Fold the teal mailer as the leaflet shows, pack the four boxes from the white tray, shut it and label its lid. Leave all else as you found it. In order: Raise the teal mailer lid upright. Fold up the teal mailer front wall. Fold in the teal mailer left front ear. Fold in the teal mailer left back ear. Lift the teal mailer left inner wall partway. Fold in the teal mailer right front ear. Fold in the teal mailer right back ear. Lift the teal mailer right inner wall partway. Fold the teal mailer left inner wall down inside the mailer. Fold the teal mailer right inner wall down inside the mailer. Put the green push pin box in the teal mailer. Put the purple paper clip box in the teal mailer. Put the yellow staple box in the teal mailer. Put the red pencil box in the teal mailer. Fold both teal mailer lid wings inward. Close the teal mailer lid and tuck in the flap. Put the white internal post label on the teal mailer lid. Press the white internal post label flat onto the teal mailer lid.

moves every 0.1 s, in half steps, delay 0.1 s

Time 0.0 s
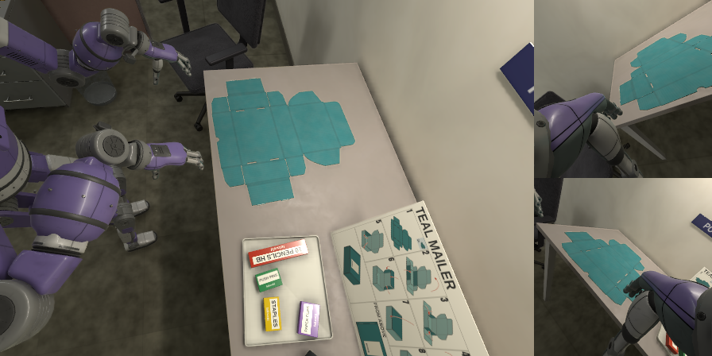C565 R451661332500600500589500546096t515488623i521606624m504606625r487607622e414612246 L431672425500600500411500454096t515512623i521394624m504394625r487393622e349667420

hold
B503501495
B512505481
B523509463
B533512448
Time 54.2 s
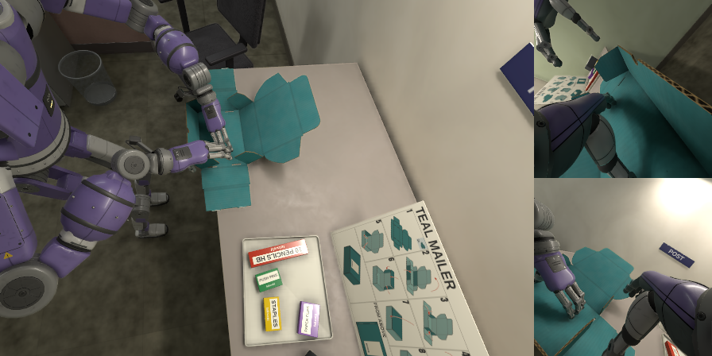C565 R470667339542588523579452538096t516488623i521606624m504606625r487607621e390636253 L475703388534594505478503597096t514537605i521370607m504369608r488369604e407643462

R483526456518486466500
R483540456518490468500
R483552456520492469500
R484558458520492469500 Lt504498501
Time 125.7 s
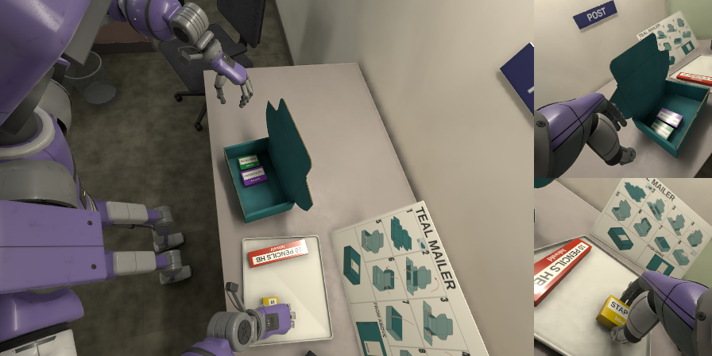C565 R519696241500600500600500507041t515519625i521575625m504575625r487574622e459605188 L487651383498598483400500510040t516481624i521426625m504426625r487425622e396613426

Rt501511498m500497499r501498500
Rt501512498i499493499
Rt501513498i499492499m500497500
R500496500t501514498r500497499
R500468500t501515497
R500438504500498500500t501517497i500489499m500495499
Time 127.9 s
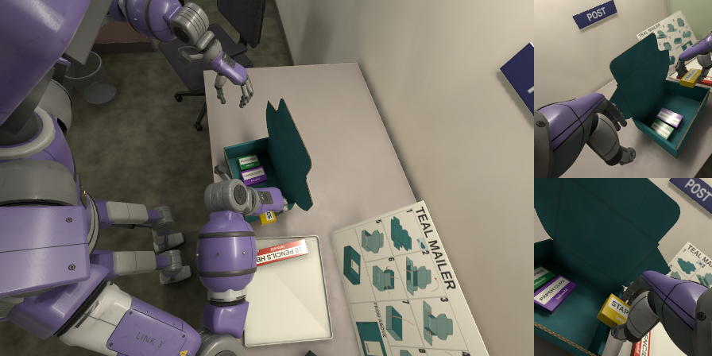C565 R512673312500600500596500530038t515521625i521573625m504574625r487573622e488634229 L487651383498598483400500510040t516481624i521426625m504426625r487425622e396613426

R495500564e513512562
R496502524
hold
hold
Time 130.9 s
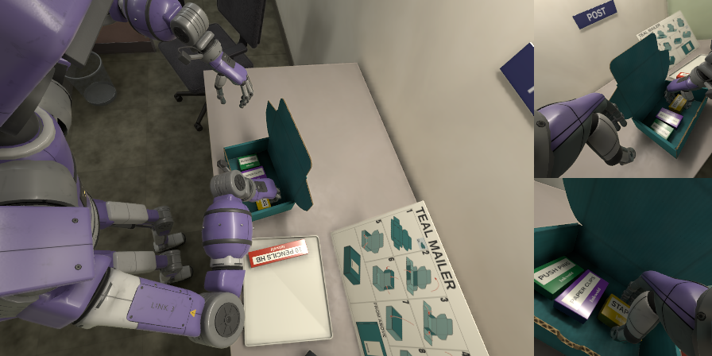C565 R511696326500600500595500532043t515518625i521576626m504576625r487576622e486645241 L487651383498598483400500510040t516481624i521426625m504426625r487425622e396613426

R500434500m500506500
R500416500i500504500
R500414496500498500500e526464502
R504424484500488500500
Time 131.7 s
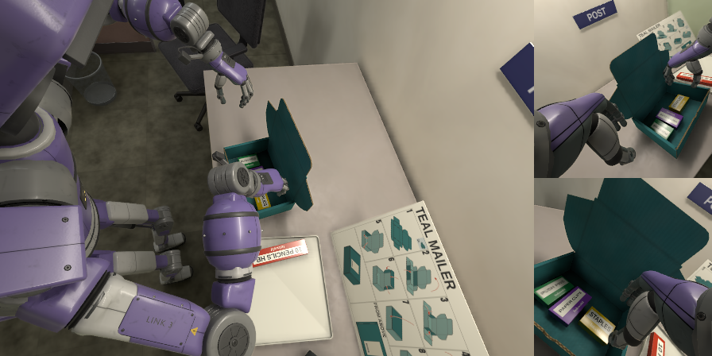C565 R513671318500600499588500548058t515510625i521583626m504583625r487583622e490632229 L487651383498598483400500510040t516481624i521426625m504426625r487425622e396613427

R511504446500462502500
R509506450500462502500
R511508454500462500500
R511510456500462500500
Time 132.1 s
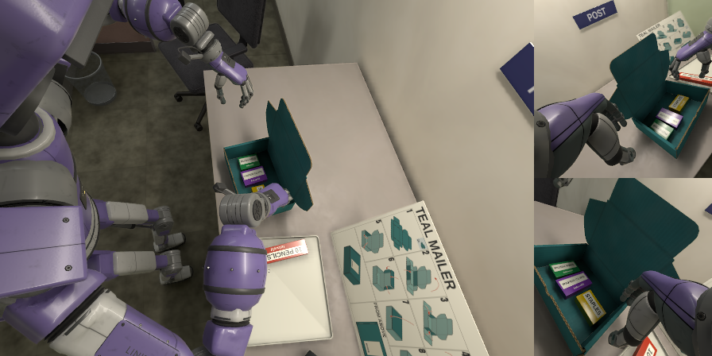C565 R515672307500600499571501570058t515510625i521583626m504583625r487583622e484625214 L487651383498598483400500510040t516481624i521426625m504426625r487425622e396613427

R511512458500464500500
R511514458500462500500
R511516460500462500500
R511518464500462500500
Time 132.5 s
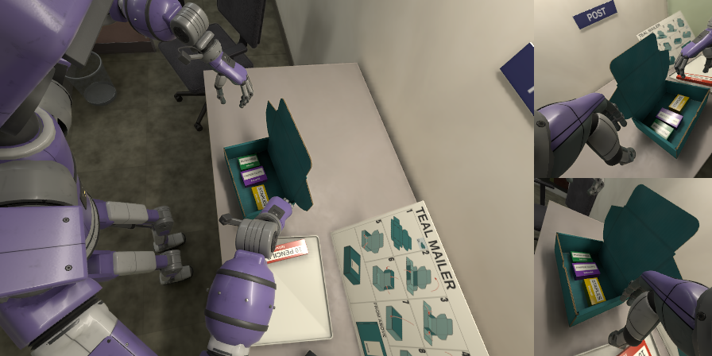C565 R517674300500600499552500585058t515510625i521583626m504583625r487583622e481621208 L487651383498598483400500510040t516481624i521426625m504426625r487425622e396613427

R513518464500462500500
R513518466500462500500
R511520466500460500500
R509522468500460500500e504496502
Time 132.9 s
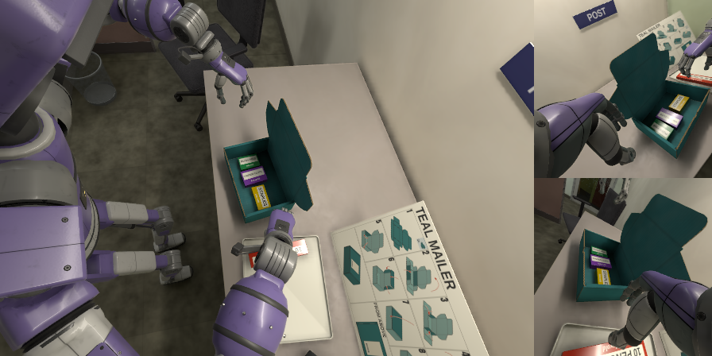C565 R520679291500600500524500597058t515510625i521583626m504583625r487583622e479618205 L487651383498598483400500510040t516481624i521426625m504426625r487425622e396613427

R511522468500462500500
R511520468500462500500
R509520470500460500500
R511520470500460500500
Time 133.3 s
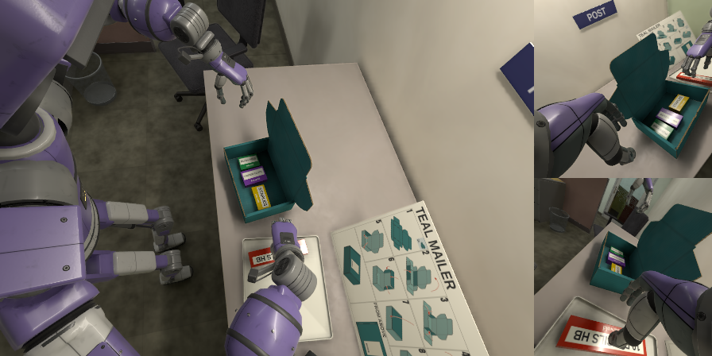C565 R522683284500600500496500600058t515510625i521583626m504583625r487583622e480619206 L487651383498598483400500510040t516481624i521426625m504426625r487425622e396613427

R511520470500464500500
R506512480500478500500
hold
R500500500498498500500
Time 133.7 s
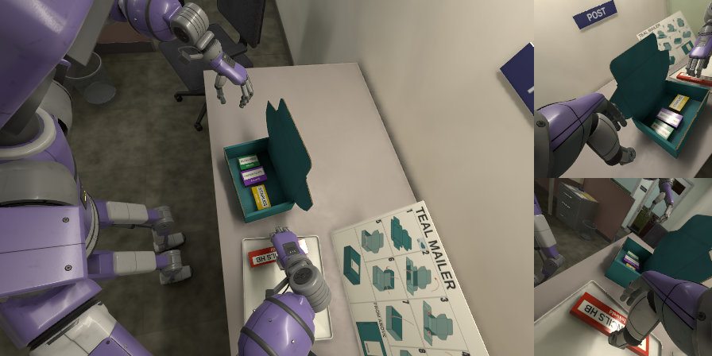C565 R523686279500600501476499597058t515510625i521583626m504583625r487583622e481620208 L487651383498598483400500510040t516481624i521426625m504426625r487425622e396613427

hold
hold
R500524502t500504500i500498500m500497500r500497500
R500546502t500510500i500492500m500492500r500492500
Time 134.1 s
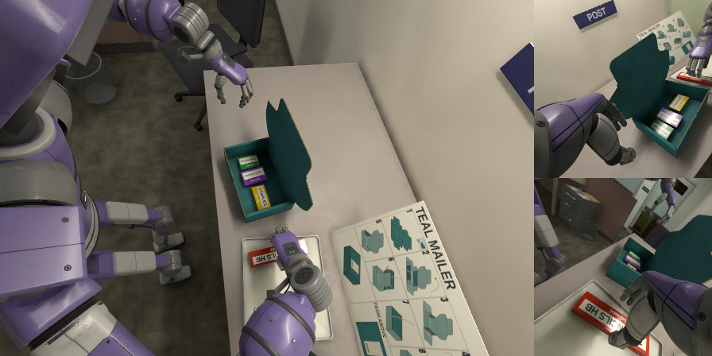C565 R524686279500600500475500597057t515510625i521583626m504583625r487583622e481621209 L487651383498598483400500510040t516481624i521426625m504426625r487425622e396613427

R498552502t500513500i500488500m500488500r500488500
R500542500t500501500i500499500m500499500r500494500
R500526500t501507499i499496499m501498499r500495500
Rr500497500
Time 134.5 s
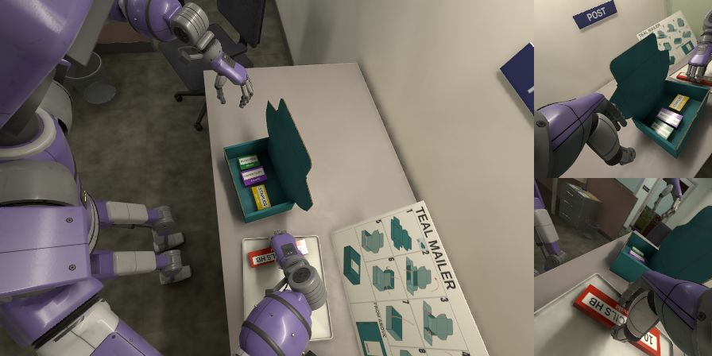C565 R524694280500600500475500597040t515519625i521574626m504573625r487573622e482624210 L487650383498598483400500510040t516481624i521426625m504426625r487425622e396613427

Rt501509498r500499500
Rt500510499m500497500r501497499
Rt500510498i500495499
Rt501511498r500497499
R500502498t501513498i500494499m500496499r500498500
R500474498
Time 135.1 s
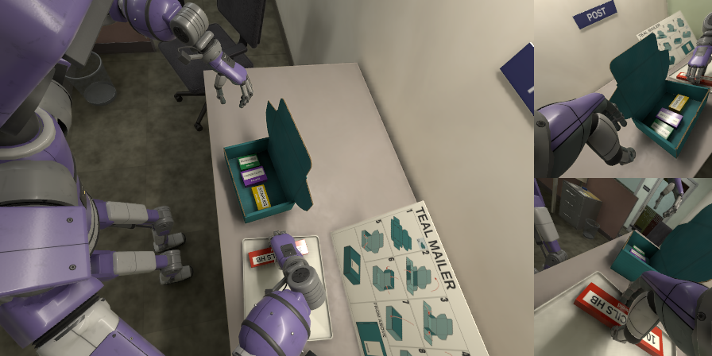C565 R523696280500600500475500597040t515519624i521574625m504575625r487574621e481625211 L487651383498598483400500510040t516481624i521426625m504426625r487425622e396613427

R500442500500502500500t501515497i500493499e500468484
R498424510500512500500
R492432518500522500500t500517497i500491499m500495499r500496499
R488450526500532500500
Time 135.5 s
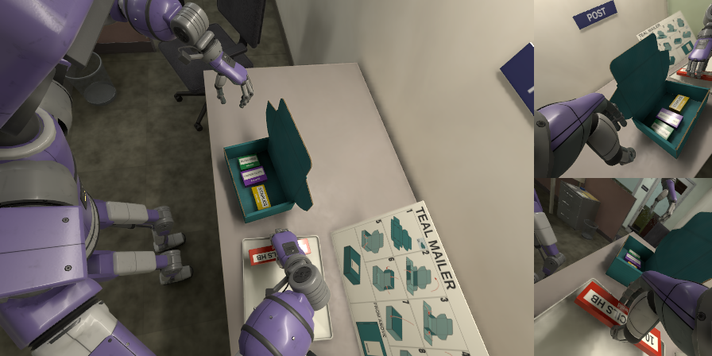C565 R523687281500600500478500598040t516520624i521574625m504574625r487574622e481620208 L487650383498598483400500510040t516481624i521426625m504426625r487425622e396613427

R489466530500536500500
R489480532500538500500
R491482532500538500500
R489486532502538500500
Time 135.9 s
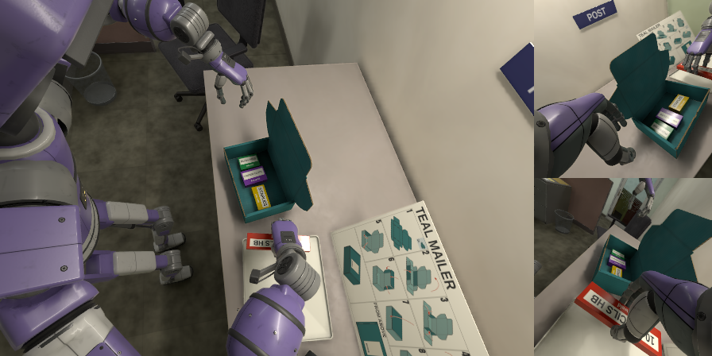C565 R521678287500600499507501600039t516520624i521574625m504574625r487573622e479616205 L487651383498598483400500510040t516481624i521426625m504426625r487425622e396613427

R489486532502538500500
R487488532500538502500
R487486536500538502500
R487488538500538500500
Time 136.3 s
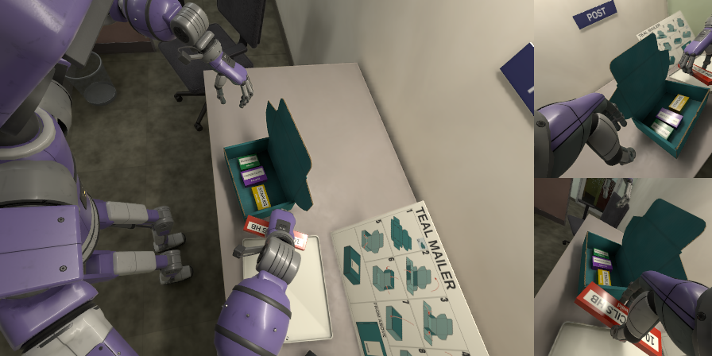C565 R518675294500600499533501594039t516520624i521574625m504574625r487573622e480617206 L487651383498598483400500510040t516481624i521426625m504426625r487425622e396613426

R487488540500538500500
R487490542502538500500e519516528
R487490548502540500500
R485492554500538500500
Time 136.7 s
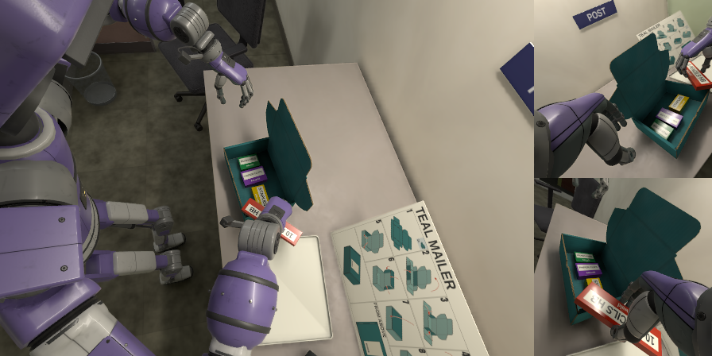C565 R516673303500600500558500582039t516520624i521574625m504574625r487573622e484621211 L487651383498598483400500510040t516481624i521426625m504426625r487425622e396613426

R483494560500538500500
R481498572500538500500t499517496
R480502582500538500500
R478506590500538500500
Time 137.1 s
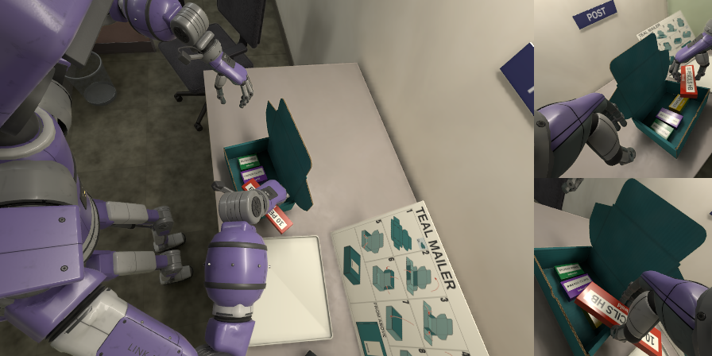C565 R512672317500600500578500563039t515520624i521574625m504574625r487573622e490630228 L487651383498598483400500510040t516481624i521426625m504426625r487425622e396613426

R476506592500538500500e522540626
R476506594500538500500e514532630
R478504586500536498500e504524622
R485502554500522498500
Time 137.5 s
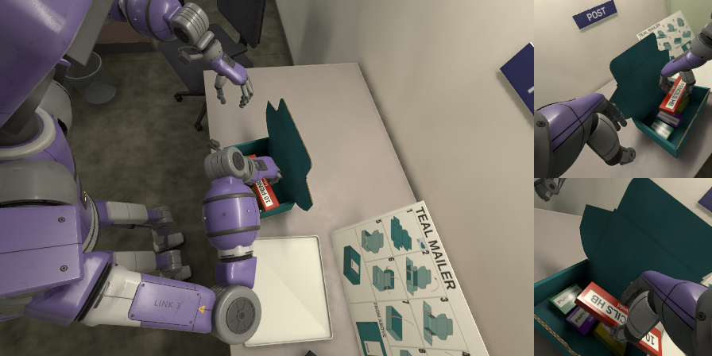C565 R507674336499600500592500539039t515520624i521574625m504574625r487573622e493638255 L487651383498598483400500510040t516481624i521426625m504426625r487425622e396613427

R494500518
R500500500500500500500
hold
R500504500
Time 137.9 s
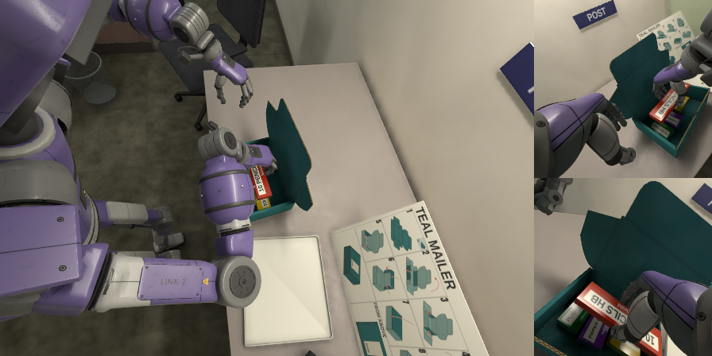C565 R506674341500600500595500532039t515520624i521574625m504574625r487573622e493638258 L487651383498598483400500510040t516481624i521426625m504426625r487425622e396613426

R500528500
R500554498
R500566498
R500562498
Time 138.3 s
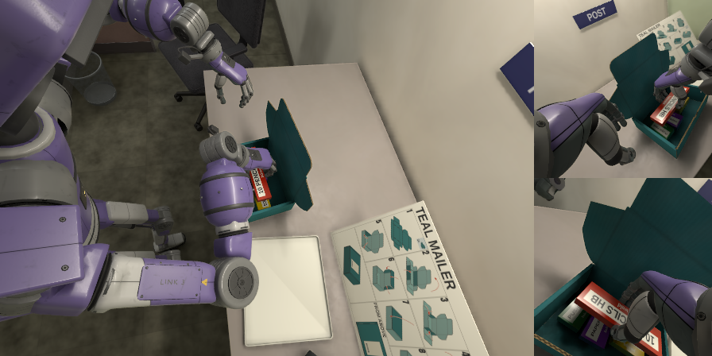C565 R506681341500600500595500533039t515520624i521574625m504574625r487573622e491642257 L487651383498598483400500510040t516481624i521426625m504426625r487425622e396613427

R500548500t498516496m500494498r501497500
R500530500
R500514500
hold
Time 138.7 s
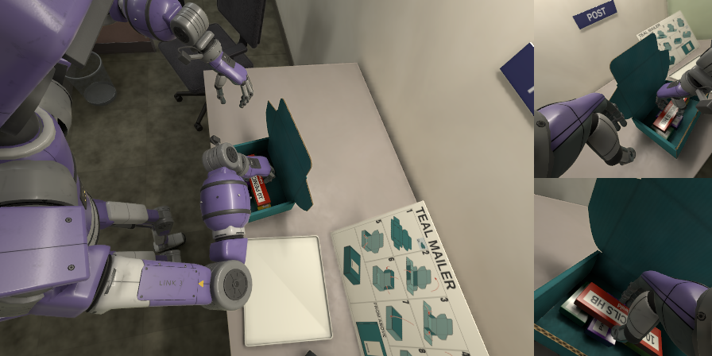C565 R506690341500600500595500533039t514520624i521574625m504574625r488574622e489645256 L487651383498598483400500510040t516481624i521426625m504426625r487425622e396613427

hold
Rt500509499i500496500m500498500r500498500
R500500500t500500501i500499500m500500501r500499500
Rt500499500i500501500m500501500r500501500
Rt500499500i500502500m500502500r500502500
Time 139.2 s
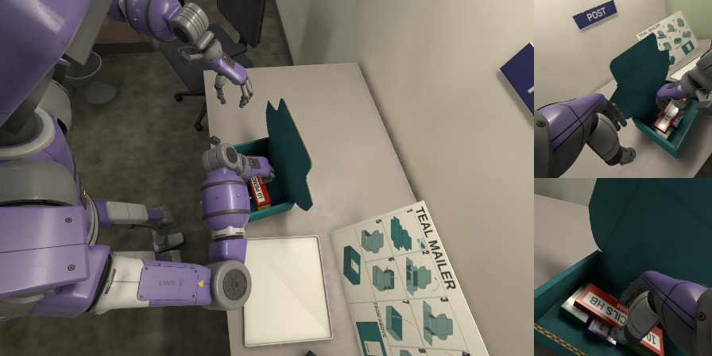C565 R506690341500600500595500533043t514517625i521575626m504575625r488574622e489645257 L487651383498598483400500510040t516481624i521426625m504426625r487425622e396613426

R498498498t500499499i500502499m500502499r500503500
R500492498t500498500i500503500m500503500r500503500
R500466500t500496500i500505500m500505500r500506500e512482502
R500438500m500504500e520472506
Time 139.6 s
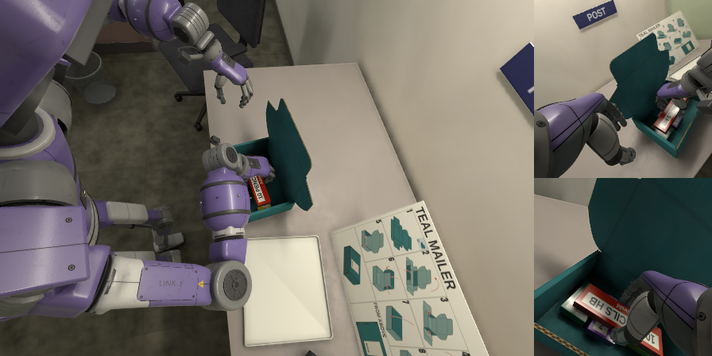C565 R506687340500600500595500533049t514515624i521579626m504579625r487579622e489644256 L487651383498598483400500510040t516481624i521426625m504426625r487425622e396613426

R502420498m500502500e522468506
R504416490502500502500t501499500e522468498
R513420468506500504500
R523428442508500504500
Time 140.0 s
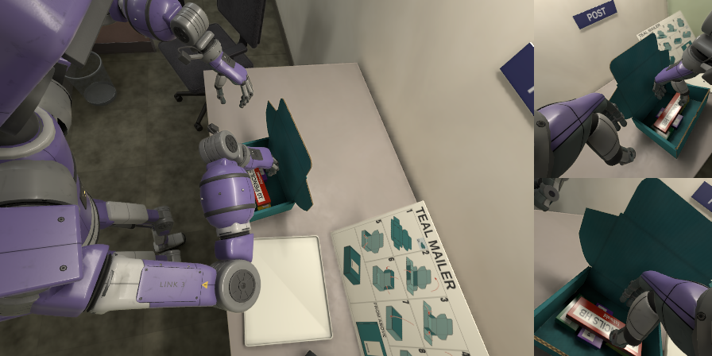C565 R507671338499600502595500533053t515513624i521581625m504581625r487582622e494637254 L487651383498598483400500510040t516481624i521426625m504426625r487425622e396613427

R529434423512500506500
R529438419514500506500 L502496498500498500500
R529442419512500506500 L508486498496484500500
R531442421512500506500e484456404 L514474496494472500500
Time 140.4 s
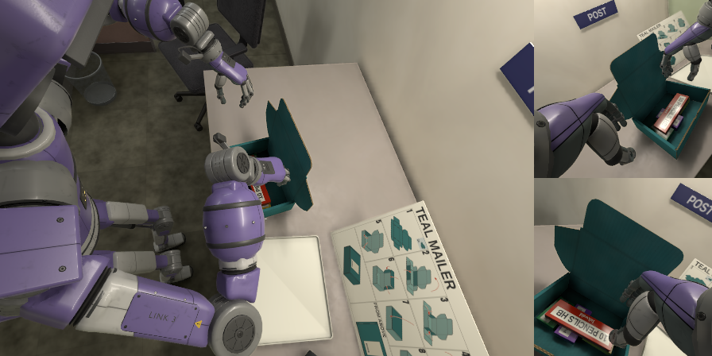C565 R513657322496599511595501533053t515513624i521581625m504581625r487582622e493631235 L487649383499598481400500505040t516481624i521426625m504426625r487425622e397613426

R531440419514500506500 L516468494492464500500
R531440419514500506500 L518466492492462500500
R533444421512500506500 L522468492492464500500
R539444431512502506500 L532468493492466500500
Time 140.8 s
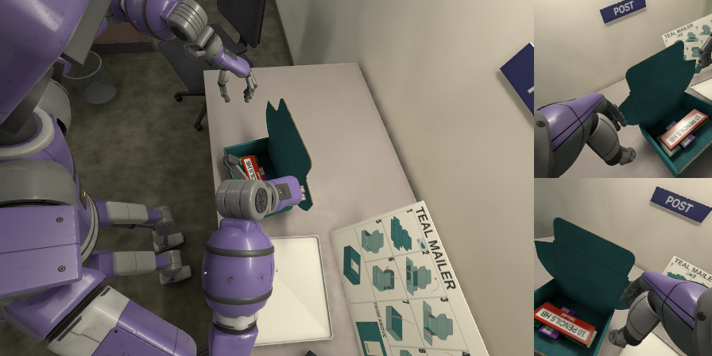C565 R519645305492597521594501533053t515513624i521581625m504581625r487582622e487621216 L491642381505597476402500479040t516481624i521426625m504426625r487425622e402614426

R557462469510502504500 L556478499494472500500
R578482513 L582488502496482500500
R589498542502500502500 L602498508498492500500
R585502550 L602502510
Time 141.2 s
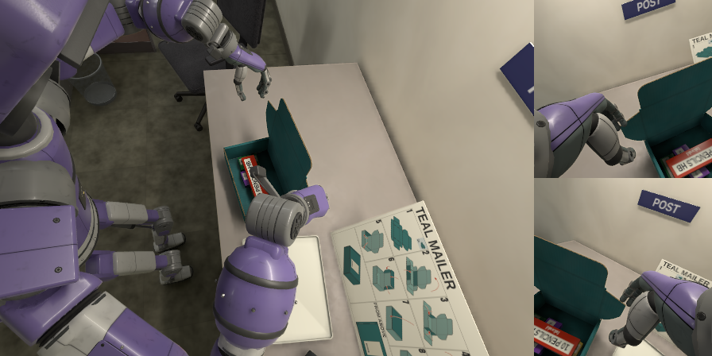C565 R534639305489596526595502532053t515513624i521581625m504581625r487582622e489620218 L507639381508596473406498465040t516481624i521426625m504426625r487425622e418618422

R551502533 L560502507
R518500514 L522500502
hold
hold
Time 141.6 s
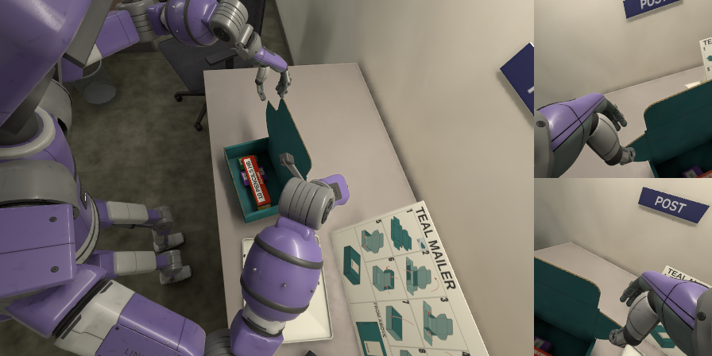C565 R540639309489596526595502532053t515513624i521581625m504581625r487582622e493620224 L515639382508596473406498465040t516481624i521426625m504426625r487425622e424618419

hold
hold
L500500500
R500500500 L502498500
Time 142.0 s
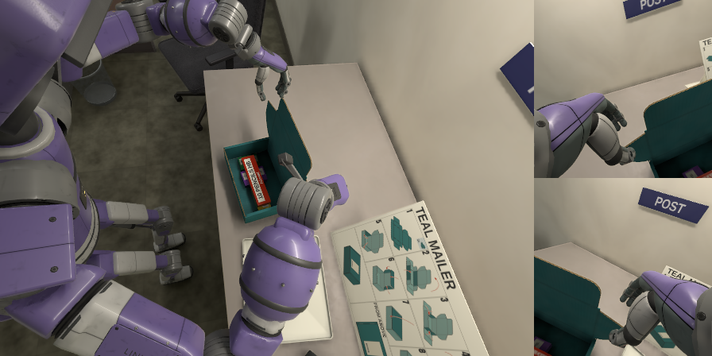C565 R540639309490596526595502532053t515513624i521581625m504581625r487582622e493620224 L515640382508596473406498465040t516481624i521426625m504426625r487425622e424618419

hold
hold
hold
hold
R498524506t500505500i500495500m500495500r500495500e498504498 L502524494t499496500i500504500m500505500r500505500
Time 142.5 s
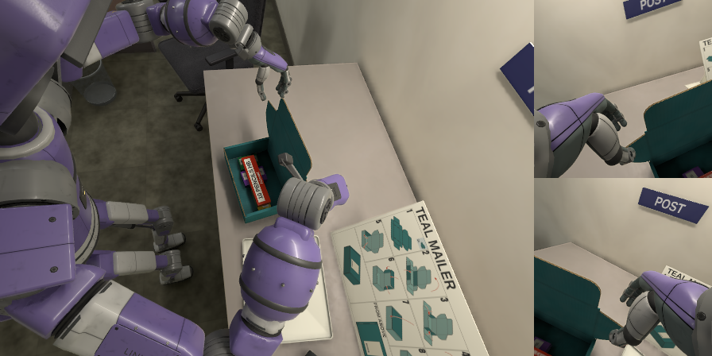C565 R540639309490596526595502532053t515513624i521581625m504581625r487582622e493620224 L515639382508596473406499466040t516481624i521426625m504426625r487425622e424618419

R494548514 L504550488
R494560516t500505500i500495500m500495500r500495500 L506562484t500496500i500504500m500505500r500505500e496522494
R494554516t500504500i500495500m500495500r500494500 L506554486t500496500i500504500m500505500r500505500e498518494
R496536510t500504500i500495500m500496500r500494500 L502536492t500496500i500504500m500505500r500505500
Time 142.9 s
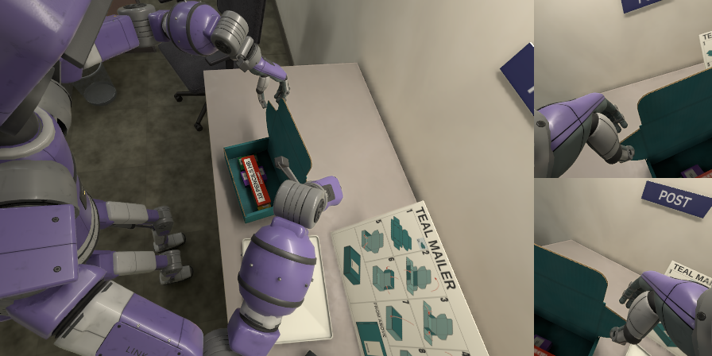C565 R539649312490596526595502532042t515518624i521575626m504575625r487576622e491624225 L516649380508596473406498466031t515476624i521430625m504431625r487431622e424623418

R498516502t500504500i500495500m500495500r500494500 Lt500496500i500504500m500505500r500505500
Rt500504500i500494500m500496500r500494500 L500500500t500496500i500504500m500505500r500505500
Rt500504500i500495500m500496500r500494500 Lt500496500i500504500m500505500r500505500
Rt500504500i500494500m500496500r500494500 Lt500496500i500504500m500505500r500505500
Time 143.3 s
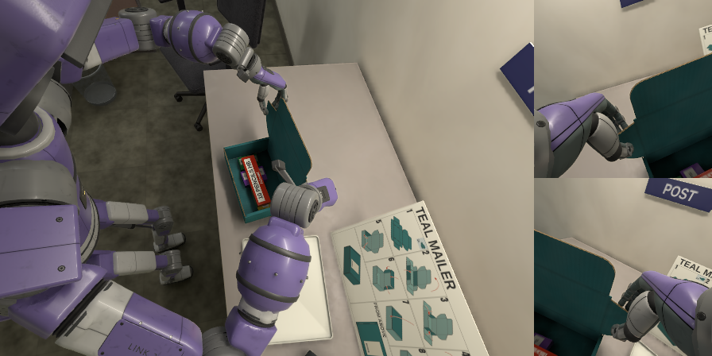C565 R539652313490596526595502532032t515522624i521569626m504570625r487569622e491625225 L516652379508596473406499465021t515472624i521435625m504437625r487437622e424623417

Rt500504500i500494500m500496500r500494500 Lt500496500i500504500m500505500r500505500
Rt500504500i500494500m500496500r500494500 Lt500496500i500505500m500505500r500505500
Rt500505500i500494500m500495500r500494500 Lt500495500i500505500m500505500r500505500
Rt500505500i500494500m500495500r500494499 Lt500495500i500505500m500505500r500506500
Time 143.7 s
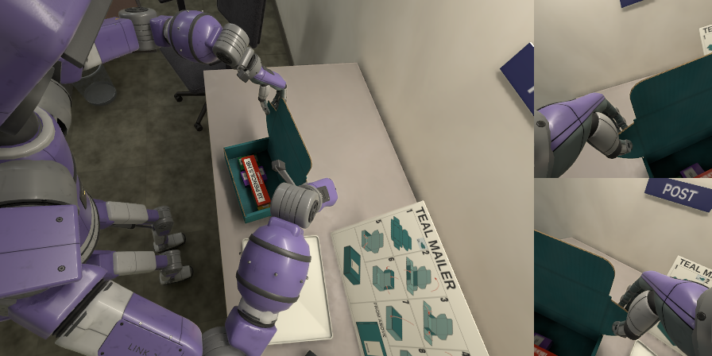C565 R539652313490596526595502532021t515527624i521562626m504565625r487561622e491625225 L516652379508596473406499465011t515467624i521440625m504443625r487443622e424623417

Rt499505500i500494500m500495500r500494499 Lt500495500i500505500m500505500
Rt499505500i500494500m500495500r500494500 Lt500495500i500505500
Rt500505500i500494499m500495500 Lt500498499i500502499m500501499
Rt500505500m500495500r500497500 Lt501491497i499503498m500502498r500502499
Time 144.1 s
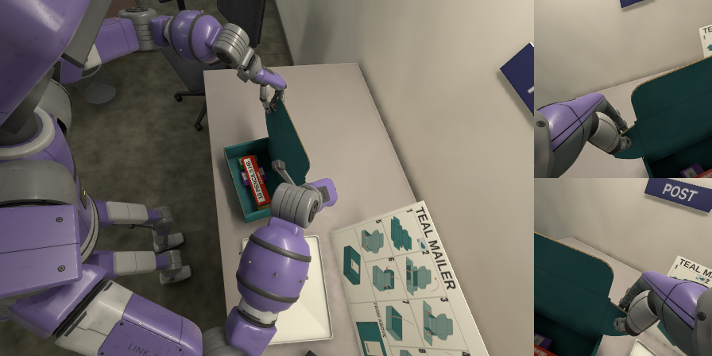C565 R539652313490596526595502532007t515534625i521554626m504557625r487553622e491625225 L516652379508596473406499466001t515463625i521447626m504448626r487448622e424623417

Rt500505500i500498500m500495500 Lt501484494i499506497m500504498r501503499
Rt500501500i500499500m500498500 Lt502480492i499509496m500506497r501504498
Rt501507497i499494497m500500499r500498499
Rt502515494i499490495m500498498r501497499 Lm501506497
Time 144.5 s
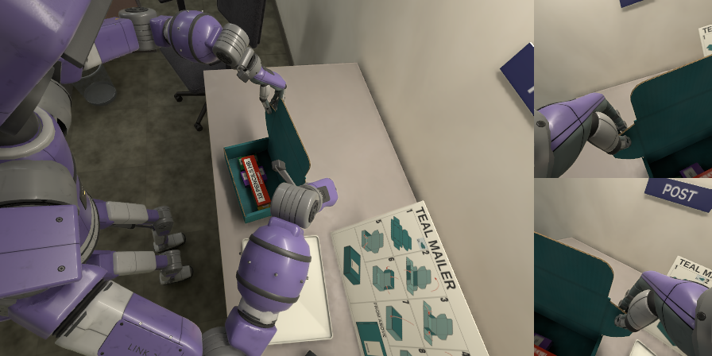C565 R539652312490596526595502532001t515537625i521552626m504553625r487552622e491625225 L516652379508596473406499466000t515461624i521448624m504448625r488449622e424623417

Rt502520492i499488495m500496498r501497499 Lr500503499
Ri499488495
Ri499487495r500497498
L500498500
hold
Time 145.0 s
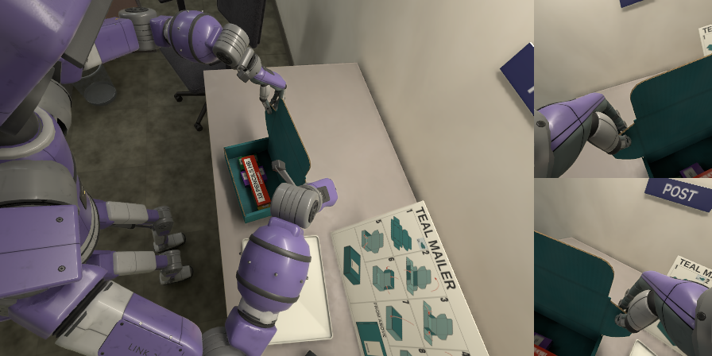C565 R539652313490596526595502532000t515538624i523551626m504552624r487551621e491625225 L516652379508596473406499466000t515461624i520448624m505448625r487449622e424623417

hold
R494500500500514498500 L494498498502484498500
R488500498500530496500 L488498494502468496500
R484500496502538496500 L486498492502462496500
R484500498502538496500 L488498492500462496500
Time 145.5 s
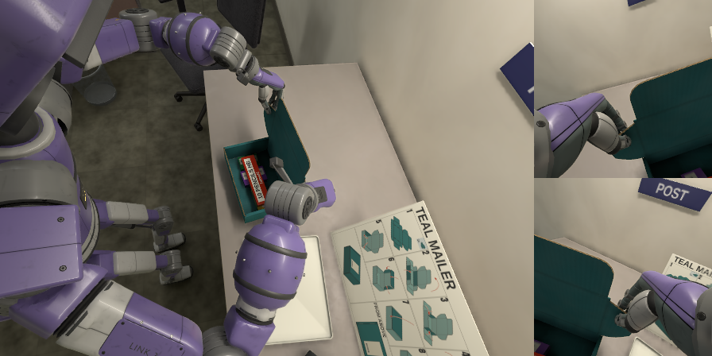C565 R538652312494596527598500522000t515538624i523551625m504552624r487551621e491626225 L515652379512596475410500456000t515461624i520448624m505448625r487449622e424624417

R484500500502538496500 L490500492500462496500r501505498
R484500500504538498500 L490500492498462494500
R484500500504540498500 L488500490498462494500
R484502502506538498500 L488500488496462496500e522510484
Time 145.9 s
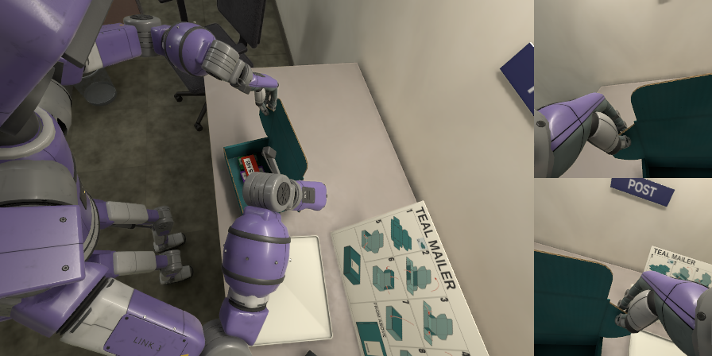C565 R536652312504596529600497495000t515538624i523550625m504552624r487553622e491629228 L513652378522596480426503433000t515461624i520448624m505448625r487448622e426627415

R486502502510536500500 L490500490492462496500
R488502502512536504500e502514522 L492500490488464494500
R486502504514536504500e502514522 L492502490486466492500
R486502504516536504500 L492502490484466492500
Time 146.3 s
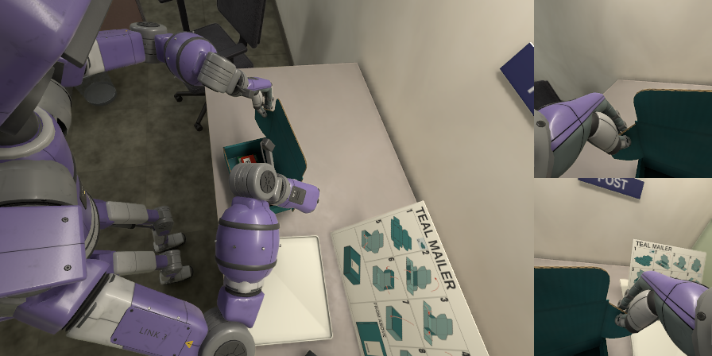C565 R533652312512594533595498469000t515538624i523550625m504552624r487552621e491633233 L511652376530594482445501416000t515461624i520448624m505448625r487449622e429630412

R486502504520534506500 L492502488482466492500
R486504504522532508500 L492502486478468492500
R486504506522532508500m501497498r501498499 L492502486476468492500r500501500
R486502506524532508500 L492502484476470492500
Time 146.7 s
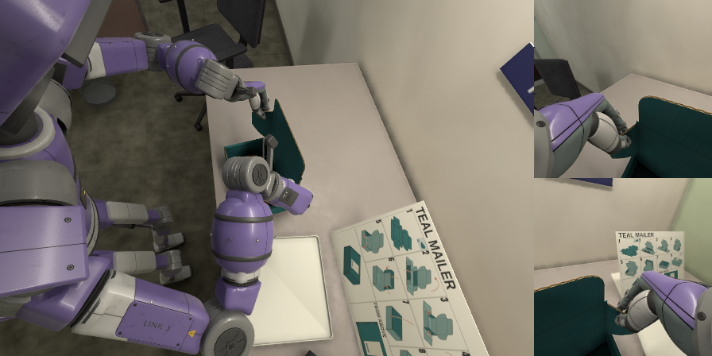C565 R531652312518590540585507447000t515538624i523550625m504552624r487551621e490637238 L510652374540589479467492406000t516461624i520448624m505449625r488452621e430634408

R486502508524530510500 L494502484476470494500
R486504510524528512500i497487494r500501501 L496502484474472494500e508518482
R486504514522530512500e500510520 L498502482476470496500e514514480
R484504514518530512500e514482510 L498504480480470498500e518512478
